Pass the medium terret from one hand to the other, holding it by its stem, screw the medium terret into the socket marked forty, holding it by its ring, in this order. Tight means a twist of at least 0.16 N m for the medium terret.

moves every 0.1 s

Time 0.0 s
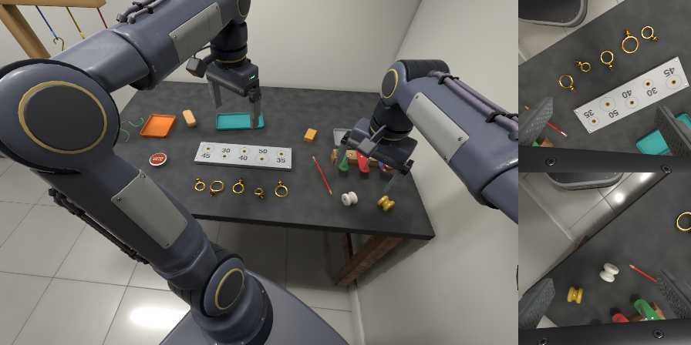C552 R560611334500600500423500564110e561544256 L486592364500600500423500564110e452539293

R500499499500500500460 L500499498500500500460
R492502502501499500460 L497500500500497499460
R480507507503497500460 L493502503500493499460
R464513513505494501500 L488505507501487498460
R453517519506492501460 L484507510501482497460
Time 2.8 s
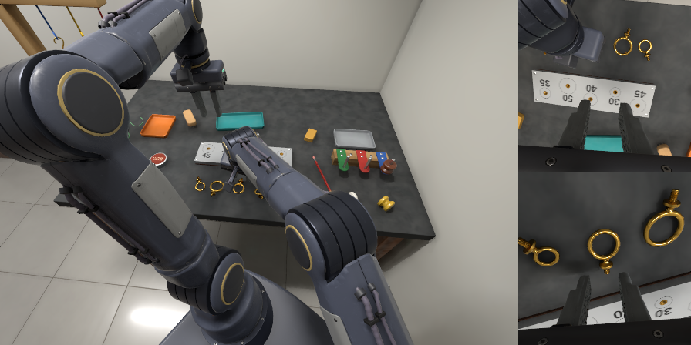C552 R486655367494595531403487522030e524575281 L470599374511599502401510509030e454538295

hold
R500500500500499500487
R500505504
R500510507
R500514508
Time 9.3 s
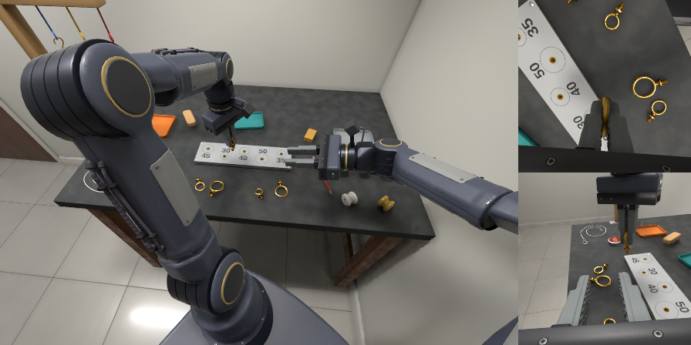C552 R521615352406525523523496597030e599571270 L480628377507600501441504419005e458540306

R525493492 L508514524497445501500
R510496496 L507514523497445501500
L507515523497445501500
L507516522498445502500
L507517521498445502500
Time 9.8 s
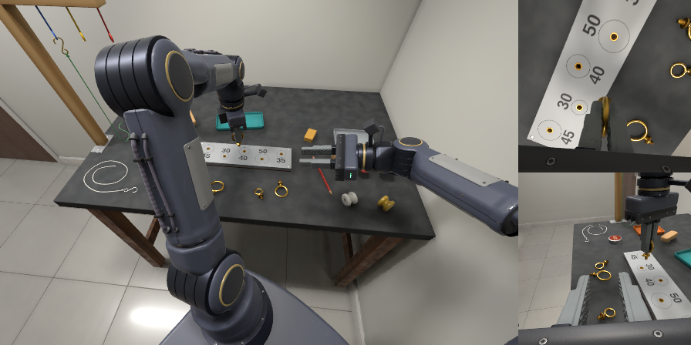C552 R527613351406525523522496597030e601570267 L484636390504600500537498407005e466545320

L507518521499444502500
L505516517499452502500
L504512511500465502500
L502509506500475501500
R501499498 L502508505500478501500
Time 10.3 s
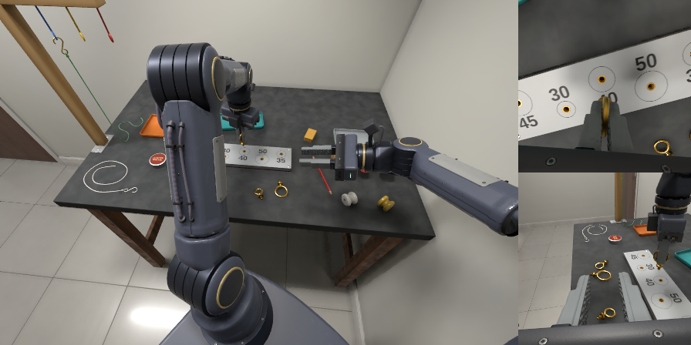C552 R527613350406525523522496597030e601570266 L486644398501600500591499459005e475549329

L502509504500479501500e516506508
L501509504500480501500e529506506
L502510503500484500500e535508506
L501508502501490500500e528507504
L500504500501495500500
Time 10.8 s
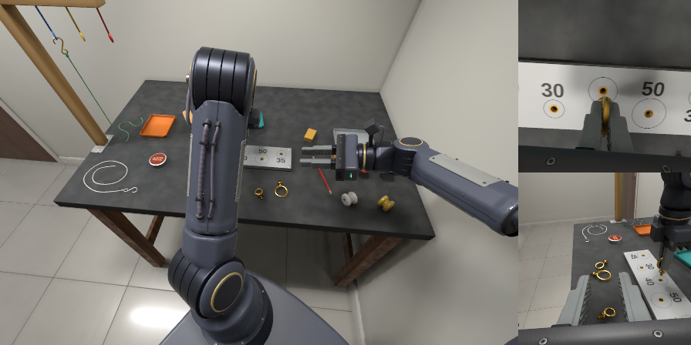C552 R527613351406525523522496597030e601570266 L487650401500600500599500489005e488553332

hold
hold
hold
R500499499 L500503499
L499508500e507506505
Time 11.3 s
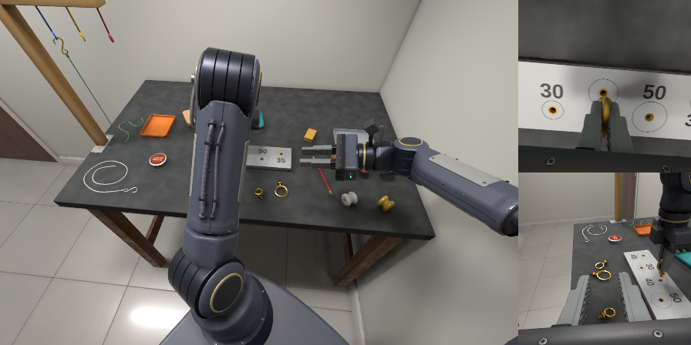C552 R527613351406525523522496597030e601570267 L487651401500600500600500490005e489553332

L499509500e507506506
L500507499
L500504498
L500503498
L500502499
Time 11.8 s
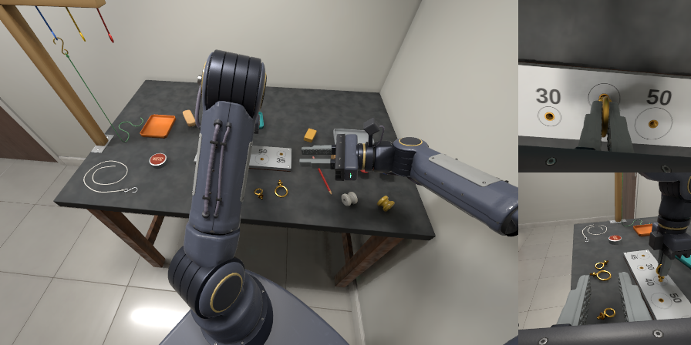C552 R527613351406525523522496597030e601570267 L486655401500600500600500490005e491555334

L500502499
L500501498
L500501497500500500500
hold
L500501497500504500500
L500501497500524500500
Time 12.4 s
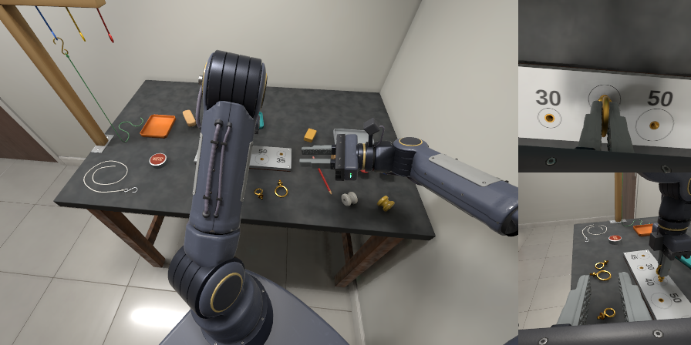C552 R527613351406525523522496597030e601570267 L486655401500600500599500488005e491555334

L500501497500545500500
L500501497500556500500
L500501497500558500500
L500501497500558500500
L500501497500558500500
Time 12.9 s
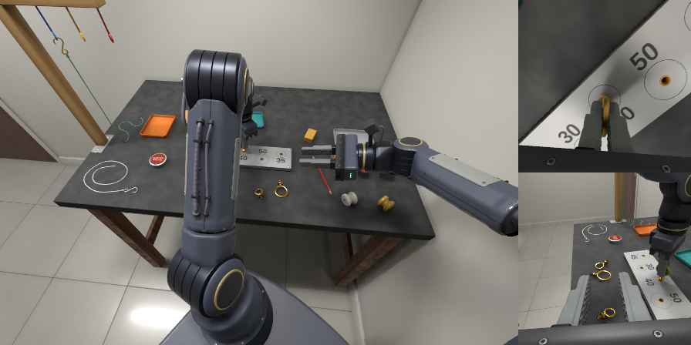C552 R527613351406525523522496597030e601570267 L486655401500600500549500413005e483554335

L500501497500559500500
L500501497500560500500
L500501497500560500500
L500501497500558500500
L500501497500559500500
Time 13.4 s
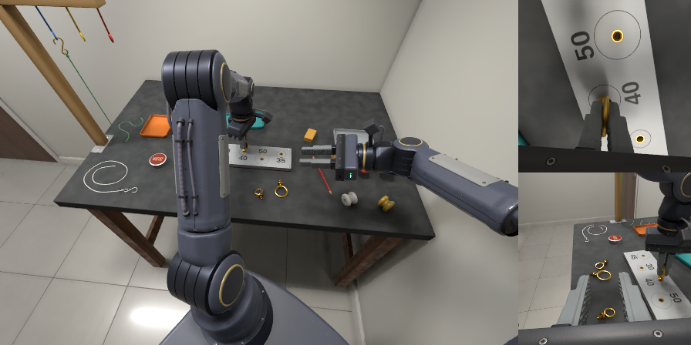C552 R527613351406525523522496597030e601570267 L486655401500600501448500415005e476554335

L500501498500558500500
L500501498500560500500
L500501498500559500500
L500501497500559500500
L500501497500559500500
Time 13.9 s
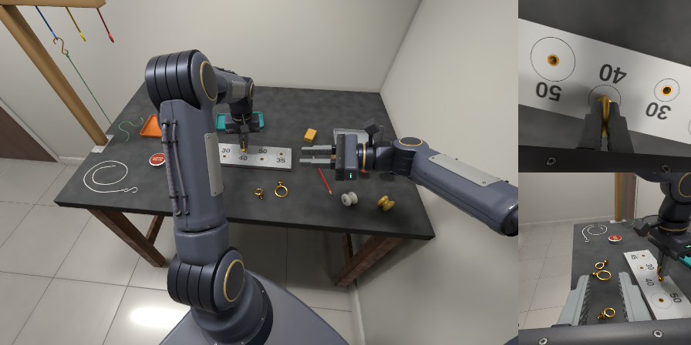C552 R527613351406525523522496597030e601570267 L486655401500600501400500503005e469555336

L500501497500559500500
L500500497500559500500
L500500497500559500500e486506503
L500500497500558500500
L500500497500558500500
